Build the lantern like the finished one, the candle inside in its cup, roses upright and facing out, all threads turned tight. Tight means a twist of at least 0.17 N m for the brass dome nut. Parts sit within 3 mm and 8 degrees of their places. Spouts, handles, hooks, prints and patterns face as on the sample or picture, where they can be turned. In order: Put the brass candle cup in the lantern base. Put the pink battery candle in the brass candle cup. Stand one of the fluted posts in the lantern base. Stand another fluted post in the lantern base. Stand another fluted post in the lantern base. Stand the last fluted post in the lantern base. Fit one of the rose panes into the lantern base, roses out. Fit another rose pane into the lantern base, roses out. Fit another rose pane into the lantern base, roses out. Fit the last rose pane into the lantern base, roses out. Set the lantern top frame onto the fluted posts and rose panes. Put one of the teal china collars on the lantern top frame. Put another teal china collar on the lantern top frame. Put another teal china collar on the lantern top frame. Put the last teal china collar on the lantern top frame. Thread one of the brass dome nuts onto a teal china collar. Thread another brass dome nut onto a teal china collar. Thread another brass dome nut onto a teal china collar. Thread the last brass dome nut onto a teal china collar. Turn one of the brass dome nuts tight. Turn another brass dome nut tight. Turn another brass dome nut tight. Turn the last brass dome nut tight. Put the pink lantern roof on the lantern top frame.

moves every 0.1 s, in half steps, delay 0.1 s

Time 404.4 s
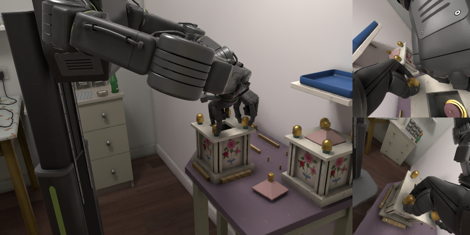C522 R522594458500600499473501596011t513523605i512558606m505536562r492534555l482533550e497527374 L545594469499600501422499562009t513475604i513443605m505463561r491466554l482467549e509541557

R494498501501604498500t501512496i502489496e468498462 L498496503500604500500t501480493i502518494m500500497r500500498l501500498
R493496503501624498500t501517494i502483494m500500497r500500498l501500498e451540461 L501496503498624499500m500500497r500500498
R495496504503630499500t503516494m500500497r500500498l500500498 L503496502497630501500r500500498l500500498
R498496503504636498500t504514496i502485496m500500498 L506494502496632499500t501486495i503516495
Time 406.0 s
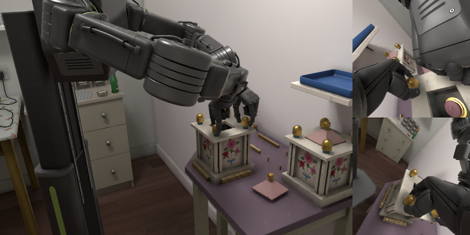C522 R522594458500600497476503597012t511523604i513559605m505536559r492534552l482533548e495529373 L545594469498600501424498565015t513480604i513440605m505464561r492466554l482467548e509540557

Li500500499m500500501r500500501l500500501
Li500499500l501500501
Li500499500
Rt500502500
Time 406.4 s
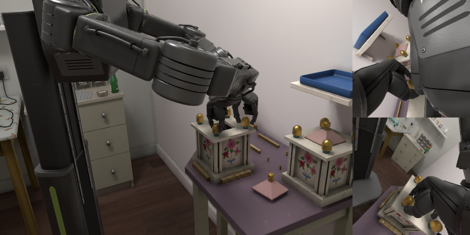C522 R522594459500600500457500590012t511522604i513557604m505536559r492534552l482533548e498530377 L545594469500600500412500547016t513481604i513440605m506464562r492466555l482467549e509543555

R497498501500502500500t501499501i499500501m500500503r500500503l500500502 Lt500496500i500503500m500500501l500500501
R497500501500504500500t502499501i500499501 L499498502502504501500t500495500i500504500
R499500502500520500500i500498500 L499500502502518501500i500504500
R500502500498556499500t501503500i500499500 L499500502502556501500t499500500i500501500
R498502499498592499500t501509498i501494499r499500499 L497500501500592500500t500494498i501506498m500500499l500500499e509450527
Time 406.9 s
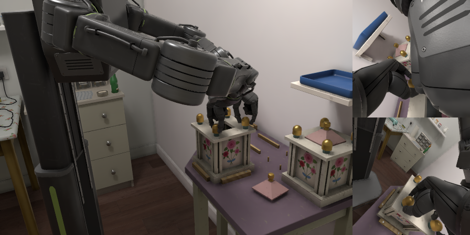C522 R522594459500600500460500592013t512521605i513557605m505536562r492534555l482533550e498530377 L546594469500600500413500550011t513477605i513443605m506464563r492466555l482467550e509542555

R496500499500614500500t502517495i502486496m500500498r500500498l500500498e463494454 L497498501500616500500t501486496i502514496m500500497r500500498l500500498
R494498501503622499500t502521493i503479493m500500497r500500497e457520460 L499496502497622501500t502481493i503520493
R493496503504624498500t503518494l501500498 L502496501497622501500t502483494m500500497r500500497l501500498
R496496502502624497500i502481493m500500498r500500498 L502494501496622499500t502484495
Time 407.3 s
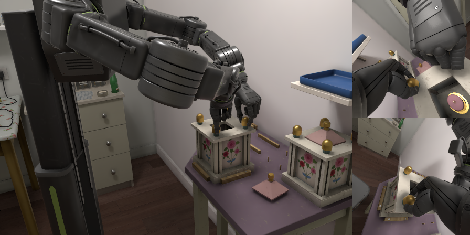C522 R522594458499600498516502599008t511525604i514556605m505536560r492534553l482533548e493530370 L545595469499600502455497590008t513474603i513443605m506464560r492466554l482467549e511533558

R499494502502630497500t503508498i501491498m500500499r500500499 L501494498496628499500t500493498i501510498r500500499
R501494503502636497500t502499500i500501500m500500501r500500501l499500501 L498494499494634501500t499500500i500499500m500500501r500500501l499500501
R502494501503586495500t502498500 L497494498494584501500t498501500i500499500e516512443
R502496501502500497500t502498500i500501500 L497496498494498501500t498502500i500499500
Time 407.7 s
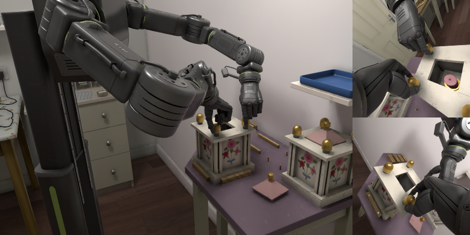C522 R521594459498600499577502563009t510525604i514557605m505536559r492533552l482533548e488542371 L546594469501600502525498597009t515475604i513443605m506464559r492466552l482467548e514533551

R498498499499424497500t501498500i500502500 L498498499500424500500i500499500m500500501r500500501
R497498501498384499500e519420472 L497498501500386500500
R498496499500372500500i500501500 L493498500498374499500i500501500e483488551
R503496499503372499500t500499500 L491496499496372499500t500501500i500501500e475526538
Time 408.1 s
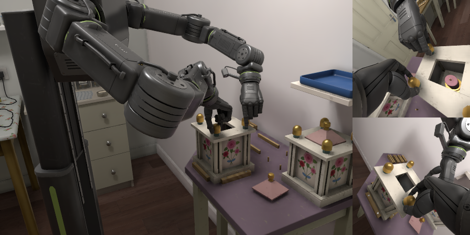C522 R521594459499600498564502577013t511522604i514559605m505536560r492534553l482533549e488539369 L546594469501600503505497600012t513477604i513441605m506464560r492466554l481467548e513531553

R506494499504372501500t502503501i499497500m500500502r500500502l501500502 L494496498496370499500t500499501i499500500m500500502r500500502l501500502e472558517
R506494502504368501500i499496500 L501494498497364498500t501495499i501506499r500500501l501500501
R502492504504388501500t501503500i499498500 L504494501496384495500t501487497i502514497m500500499r500499499l501500499
R499492504504466501500t500503499i500495499l500500499 L503494499496464495500t502481493i503521493m500500497r500500497
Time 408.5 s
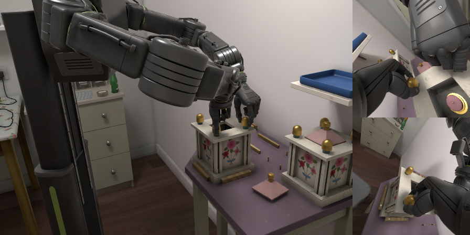C522 R522595458500600497495503600011t512524605i513559606m505536561r492533555l482533550e495528372 L545595469498600502437497578011t513476604i512441605m506464562r492466555l482467550e510537558

R499496502503550499500t500509497i501489497m500500498r500501498l500500498 L500496500498548499500i502518494l501500498
R496498499501604498500t500514495i502487496m500500497r500500497e466500461 L499496502500604500500t502480493i502518494m500500497r500500498l501500498e517440514
R494496501503622499500t501515495i503486495l501500498e456528462 L501496503500624500500m500500497r500500498
R493496503503626499500t502516495i503484495m500500497r500500498l501500498 L503496502497626501500r500500498l500500498
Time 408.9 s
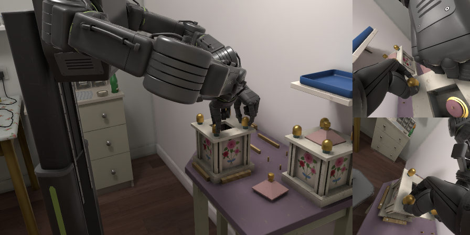C522 R522594458500600498500502600009t512525604i513556605m506536560r492534553l482533549e495528372 L545594469499600502441498580007t513474604i512444605m506464558r492466552l483467547e509537558

R496496502504630498500t503515495i502485495 L504494501496628499500t501485495i503517495m500500498
R498494503502636497500t503506499i500494499m500500499l499500500 L501494498494632501500t500494498i501507498m500500501l500500499
R501494503503636495500t502499500i499500500m500500502r500500501l500500501 L499494497494634501500t498500500i500499500r500500501l500500501
R501494503503572495500t502498500i499501500l500500501 L498494496494570501500t498501500i500499500
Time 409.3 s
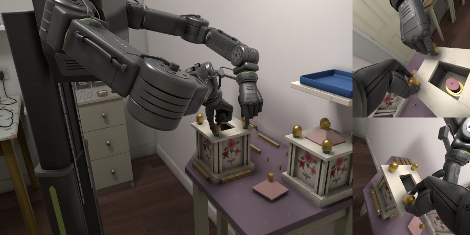C522 R521594459498600498566503575008t509526603i514557605m506536557r492534552l483533547e488539370 L546594470500600503509497600007t515474604i512443605m506464556r492466550l483467545e513533553

R502496501502484497500t502497500i500501500l500500501e500486493 L497496498494482501500t498502500i500499500e498496511
R497498501501412498500i500502500 L497498501497412501500t498502500i500498500
R497498501500380500500i500501500 L496498502500382500500
R498496499502370501500t500499500 L493496500497374501500i500499500e477506550
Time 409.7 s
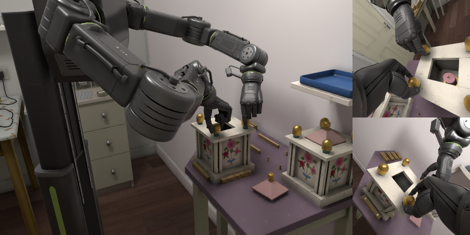C522 R521594459499600499574501567012t511522604i513558605m506536559r492534553l482533548e488541370 L546594469501600502519498598012t514477604i512441605m506464557r492466551l482467547e513534552

R504496498503370499500t500498500m500500501r500500501l500500501 L492496497496370499500t500502500i500501500m500500501r500500501l500500501e469544532
R507494500504366498500t501502501i499496500m500500503r500500503l500500502 L498496496497364498500t500499500i501502500m499500505r499500504l500500503
R506494502506362499500 L504494498498358496500t500492498i501508498m499500504r499500503
R501492506504408501500t501500500i500499500 L506494499496404495500t501484496i502515496m500499500r500499499l500499500
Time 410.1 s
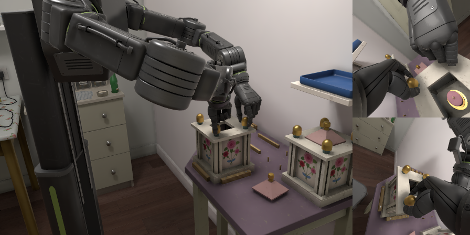C522 R521595458500600497509503600013t512522604i513559605m506536561r492534554l482533549e494529371 L545595469499600502449497586013t513478604i512440605m506464559r492467553l482467548e509537558

R498494503504494501500t501504499i501494499m500501500r499500500l500500499 L503494499496490495500t502481494i503519494m500500497r500500497l501500498
R497496501503572499500t501512496i502487496m500500498r500500498l501500498 L500496500498570499500l501500498
R494498501500614500500t502520493i503481493m500500497e463508459 L499498502500614500500t502479493i502516495m500500497r500500498l501500498
R493498503503630499500t502517494r500500497l501501498 L501496503500630500500t501480493r500500498l500500498
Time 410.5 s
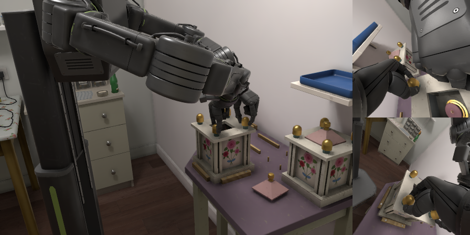C522 R522594459500600498488502599010t513524604i513556605m506537561r492534555l482533549e496528373 L545594469499600501431499573008t513475604i514444604m505464558r492466552l483467547e508541558

R493496503503634499500t503518494i503481493m500500497l501500498 L503496502497632501500t502481493i502517494m500500497r500500498
R496494502504638498500t503511497i501488497m500500499r500500499l500500499 L503494499496634499500t501489497i501511497m500500499r500500499
R499494502505642496500t502501500i500498500m500500501r500500501l500500501 L501494498494638501500t499499500i500503500m500500501r500500501l500500501
R501494503504612493500t502498500i500501500 L498494496494608501500t498501500i501500500
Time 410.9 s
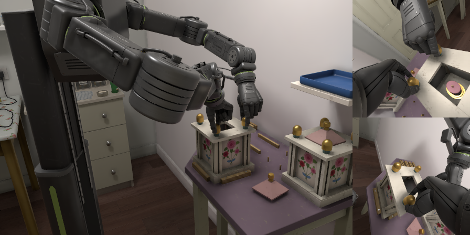C522 R521594459498600497558503582008t509526603i513556605m506536558r492534552l483533547e489536369 L546594470500600503499497600007t515473604i513443605m505464555r492466550l482467545e512535555

R502494501503530495500t502498500l500500501 L497496498494526501500t498502500i501499500
R500498500501446498500t501498500i500501500 L497498498497444501500t498502500i501499500e491490535
R497498501500390500500 L497498501500390500500
R497498501502372501500e530408484 L494498501500372500500e479490558
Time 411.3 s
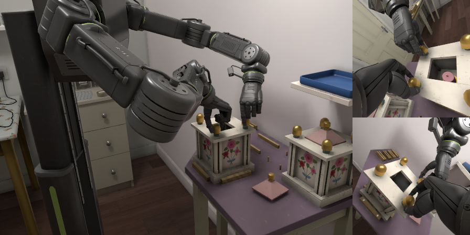C522 R522594459499600499579501561012t511523604i513558605m506536560r492534553l482533548e488542371 L546594469501600501527499596012t514477604i514442605m505464557r492466551l482467546e513536550

R500496500503368499500 L493496500497370501500i500501500
R506494499504370498500t502501501i500501500m500500503r500500502l500500502 L494496498496370499500i499500500m500500505r500500504l500500504
R507494500506368499500i500498500 L499496497497366498500t500492498i500507498l500500503
R503492502506378499500t502508499i501491498m499500500r499500500l500500501 L502494497496374495500t501484495i501515496m500500501r500499500l501500500
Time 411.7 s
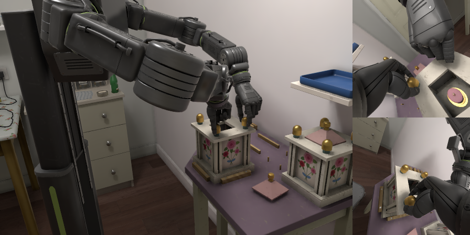C522 R521595458499600497517503599013t511522604i513559605m506536560r492534554l482533549e493529370 L545594469499600503457497590012t513477604i513440605m505464558r492467552l482467547e510536558

R499492504506450502500t502515495i502483495m500500497r500500498l500500498 L504494498496446495500t502480493i503520494m500500497r500500497
R498496503503536499500t502519493i503479493l501500498 L500494500497532498500i502518494m500500497
R496496502500596500500i502482494m500500497r500500498l501500498 L499496502500596500500t503480493i502516495m500500497r500500498l500500498
R493496503502620501500t501519493i502482494m500500497r500500498l501500498e456530462 L499496502500622500500t502480493m500500497r500500498l500500498
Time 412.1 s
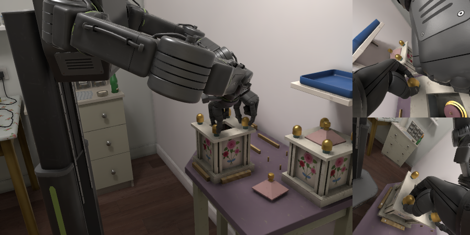C522 R522594459500600499481501598009t513525604i513556605m506536559r492534553l482533548e496528374 L545594469499600501426499567008t513475604i514444605m505464558r492466552l483467547e508541557

R493496503503628499500r500500498 L503496502498628499500r500500498
R496496502504634498500t502517494i503483495m500500498 L504494501496630499500t502484494i502516495m500500498l500500499
R499494502503640495500t503508498i501492498m499500500 L503494499496636499500t501493498i501508498m500499500
R502494501503640495500t503499501i500499500m500500501r500500501l500500501 L499494497494638501500t499500500i499500500m500500501r500500501l500500501
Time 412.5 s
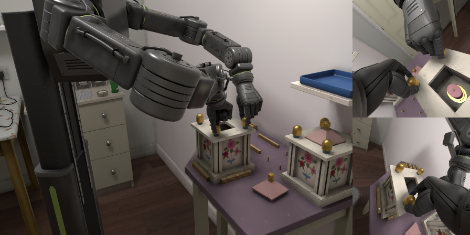C522 R521594459498600498548503588008t510526603i512556605m506536556r492533551l483533546e489535369 L545594470500600503488497599007t514473604i514443605m505464555r492467550l482467546e511534556

R502494501503580495500t503498501i500500499 L498494496494578501500t498501500i500499500
R502496501502492497500t502498500i500501500 L497496498496490502500t497502500i500499500
R497498501500418500500t501499500i500502500m500500501 L497498501500416500500t498501500i500498500e488482552
R496498499500380500500t501499499 L496498502500380500500i500499500
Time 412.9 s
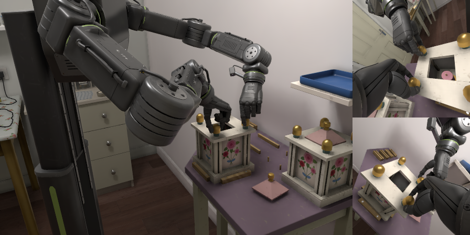C522 R522594459499600500584501555012t512522605i513557605m506536557r492533552l482533547e487545372 L546594469500600500535499594011t514476604i513442605m505464556r492467551l482467546e514536549

R498496499502368501500i500500499 L494496501498368499500i500501500e477500554
R504496498503366499500i500499500 L494496498496366499500t500501500m500500501
R507494500503364499500 L495496497496364499500
R506494502504362501500 L499496497497360498500i500502500e486554481
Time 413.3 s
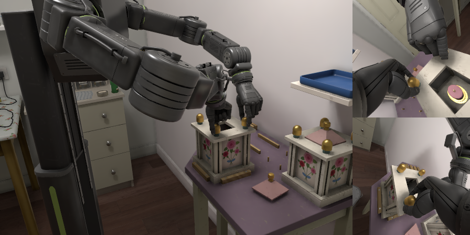C522 R521594458499600497527503596013t513521604i513559605m505536558r492533552l482533547e491532369 L545594470499600503466497594012t513477604i513440605m505464556r492467551l482467546e510535558

R499492504506382502500i500498500 L503494499496380495500
R497492505506424502500 L503494499497422493500i500502500
Li500502499
L498498499501486498500t500499499
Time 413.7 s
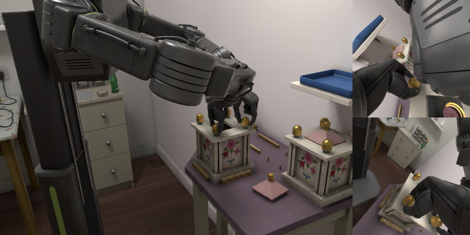C522 R522594459500600499462501592013t513521604i512558605m505536558r492533552l482533547e498530377 L546594469500600500415499552013t513478604i513442605m505464557r492467551l482467546e508543555

Rt500498501i500501500m500500502r500500501l500500501 Li500499500
Ri500501500
Rr500500501l500500501 L499498502
Rt500502500i500498500m500501503r500500503l500500502 Lt500502500i500501500m500500505r500500505l500500504
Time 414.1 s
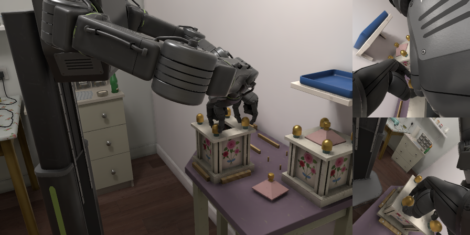C522 R522594459500600500457500590015t512520604i513559605m505536560r492533553l482533548e498530377 L546594469500600501412500547013t513478604i513442605m505464557r492467551l482467546e508544554

R497500501500504500500t500505500i500496500 L499498502500504500500t500502501i500504501
R497500501500514500500i500496500 L497500501500514500500
R497502501500548500500t500503499 L497502501500548500500t500499501i500501500e503474521
R498502499500586500500t501510497i501491497m500500499r500501498l500500499 L494502501499586502500t501492499i501506498r500499499l500500499
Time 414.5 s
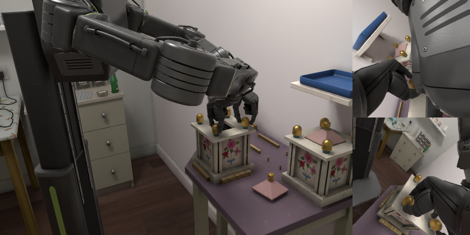C522 R522594459500600500461500592012t512522605i513556605m506537562r492533556l482533550e498530377 L546594469500600501414500551014t513480605i513444606m505464562r492467556l482467550e508544554

R496500499500614500500t503518494i503483494m500500497r500500497l500500498e463496454 L496500502499614502500t501485496i502513495m500500498r500500498l500500498
R496498499502624501500t503519494i503480493l501500498e454524458 L498498503499626502500t502480494i503520493m500500497r500500497l501500498
R494498501503628499500m500500497r500500498l501500498 L502496501497628501500t501483494i503522492l501500498
R496498502504630498500t504517495 L503494502496628499500t501485495i503521493m500500498
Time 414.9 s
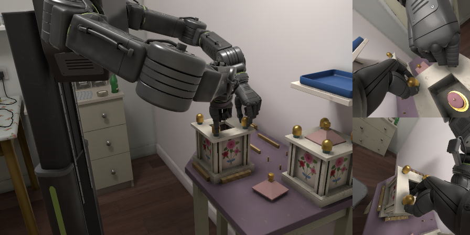C522 R522594458499600498522502597009t511525604i512556605m506537559r492533553l482533548e493530370 L545595469499600503461497592008t514474604i513444605m505464560r492466553l482467548e510535558

R496496502502636497500t503508498i502491498 L503494499496630499500t500493498i501510497m500500499
R498496503502640497500t501499500i501500500m500500501r500500501l499500501 L500494500494636501500t499500500i500499500m500500501r500500501l500500501
R501496503503588495500t501498500i500501500 L498494499494586501500t498501500
R501496503502500497500t501498500i500501500l500500501e499498497 L496494499494500501500t498502500i500499500e500498500
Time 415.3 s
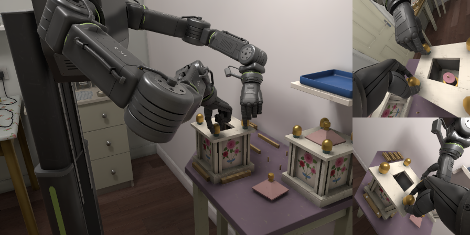C522 R521594459498600499583502556011t509524604i513558605m506537559r492534553l482533548e487543371 L546595469501600502533498594009t515475604i513442605m505464559r492467553l483467548e514534550

R499498502501424498500t502499500m500500501e508446474 L496496499498422499500t498502500i500499500
R497498501500384500500 L496498502500384500500t499501500
R497498501500372500500 L493498500497374501500e478502552
R503496499503370499500t501499500 L492496497496370499500e469540537
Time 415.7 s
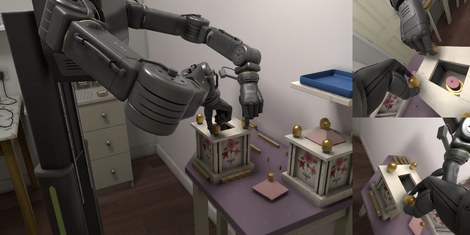C522 R521595459499600498556502583013t511522604i513558605m506537560r492534553l482533548e488539369 L546595470501600503496497600012t513477604i513440605m505464560r492466554l482467548e513532554

R506494499503368499500t502503501i500496500m500500503r500500502l500500502 L495496497496366499500m500500503r499500502l500500502e467568514
R506494502504364501500t501503500i500495499m500500502 L501494498497360498500t500496499i500506499m500500502r499500501l500500501
R502492504507392500500t501510498i501489497m499500500r499500500l500500499 L503494499496390495500t500489497i501513497m500500499r500499499l500500499
R499492504506474502500t502516495i503482494m500500497r500500497 L503494499496472495500t501482494i502519494m500500497r500500497
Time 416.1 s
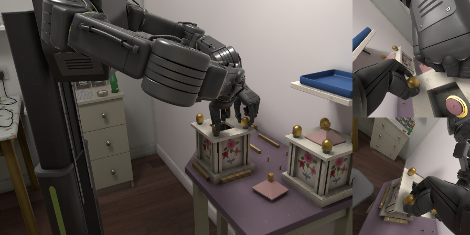C522 R522595458500600497484503599011t512524604i513558605m506537562r492534555l482533550e495529372 L545595469498600502429498571010t513476604i513442605m505464562r491466555l482467550e508540558

R497496501503558499500t502518494i503481494 L500496500499556497500t502481494i503519494l501500498
R496496499500610500500t501515495i502487496m500500497l501501498e463506459 L499498502500608500500t502480493m500500497r500500498l501500498
R494496501501628498500t500507498i500492498m500500497r500500498 L499496502500628500500r500500498
R493496503503634499500t502509497i501490497r500500498l501501498 L502496501497632501500t502482494m500500497r500500498l500500498
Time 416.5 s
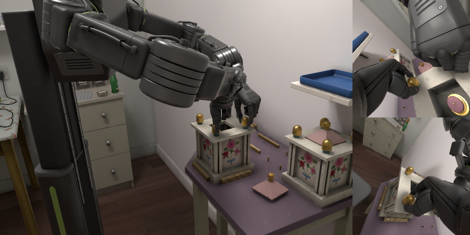C522 R522595458499600498511503599009t512525604i513556605m505537558r492534552l482533547e494529372 L545595469499600502450498587008t513474603i514444605m506464558r492466552l483467547e508539558

R498496503504638498500t502507498i501492498l500500499 L503494499496634499500t502488496i501514496m500500499
R501494503505642496500t502502500i501497500m500500501r500500501l500500501 L499494497494638501500t500497499i500504499m500500501r500500501l500500501
R501494503503624495500t501499500i501500500 L497494498494622501500t499501500i500499500
R501494503503546495500t501499500i500501500 L497494498494546501500t498502500i500499500e511500469
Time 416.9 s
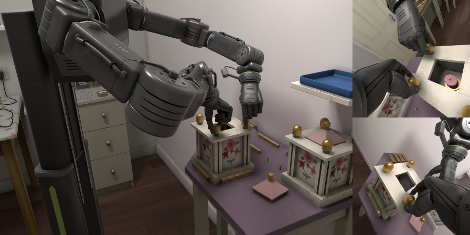C522 R521594458498600499577503564010t511525604i513557605m505537557r492534551l482534546e488540370 L546594469501600502524498597009t515474604i514442605m506464557r492467551l482467546e512536552

R499496502502460497500t501498500i500501500m500500501 L496496499497460501500t498502500i500499500
R497498501501398498500i500501500 L497498501500398500500i500499500
R497498501501374498500 L494498501500372500500e478488562
R500496500503368499500i500499500 L494498501497366501500e475512546
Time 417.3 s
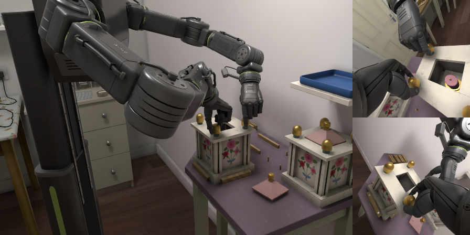C522 R521595459499600498563502578013t512522604i514559605m505537558r492534552l482534547e487541370 L546595469501600503505497600012t513477604i514441605m506464558r492467552l482467547e513535552

R506494499503366499500t501501500i499501500m500500504r499500504l500499503 L494496498496366499500t500500501i498500500m500500505r500500504l500500503
R507492500503364499500t501502500i499498500r499500503 L498496496495362497500t500498500i499503499
R505492503504370501500t501508498i500492498m500500502r500500501l500499501 L501494498496368495500t501490498i500511497m500500502r500499501l500500501
R499492504506440502500t502515496i502484496m500500498r500500498l500500498 L504494498496436495500t502482494i503519494m500500497r500500498l500500498
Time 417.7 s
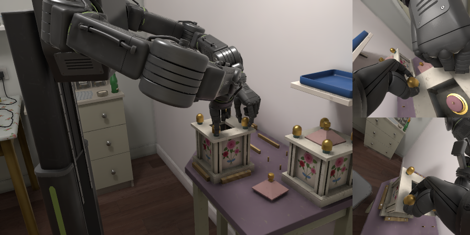C522 R522595458500600497491503600012t512524604i513559605m506537561r491534555l482533550e494529372 L545595469498600502435497576011t513476604i513441605m506464562r492467555l482467550e509539558

R498494503504528501500t502518494i503480494 L500496500497524498500t502481494i502520494m500500497
R494496501503594499500i503483494m500500497r500500498l501500498 L499496502498594499500t502480493m500500497r500500498l501500498
R493496503501624498500t501520493i502482494m500500497r500500498l501501498e459518461 L499496502500624500500i502516495m500500497r500500498l501499498
R493496503503632499500i502482494r500500498 L502496501498632499500t501482493i503518494r500500498
